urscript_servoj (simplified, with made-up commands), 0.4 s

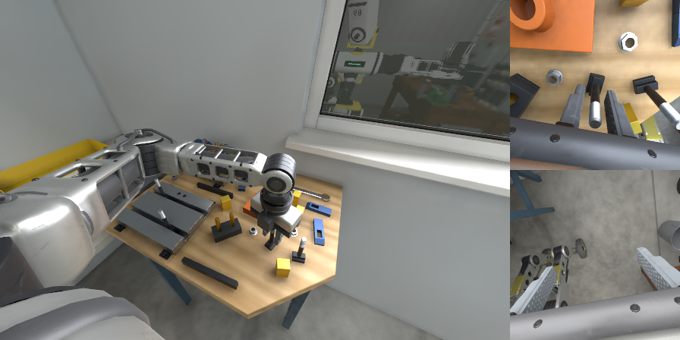R joints 117 101 -94 125 -81 111 -150, 269 -419 205, 0 0 -100, -7 -100 0, 110. L joints 75 37 -87 117 77 -90 65, 362 104 47, 0 0 -100, -26 -96 0, 28. Torso joints 431. Base. Camera 118 37 457, 71 34 -61, 43 -90 0
right: servoj([2.0409, 1.7571, -1.6437, 2.1751, -1.4124, 1.9349, -2.6160])
right: rq_move(0)
left: servoj([1.3135, 0.6382, -1.5269, 2.0351, 1.3401, -1.5667, 1.1274])
left: rq_move(190)
set_torso([0.431])
set_base([0.000, 0.000, 0.0000])

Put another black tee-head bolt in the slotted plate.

left: servoj([1.3143, 0.6384, -1.5260, 2.0360, 1.3413, -1.5680, 1.1280])
left: rq_move(255)
